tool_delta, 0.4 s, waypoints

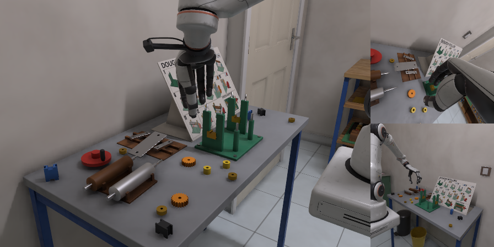R 17 298 861, 10 99 6, -12 -4 99, 46, tips 21 33 177, 30 100 178, 6 100 178, -18 101 172, -39 103 155. Base. Camera 496, 0 38 93, 100 -1 0

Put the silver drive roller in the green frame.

R581451542496509450499t500500500i500500500m500500500r500500500l500500500 B500500500
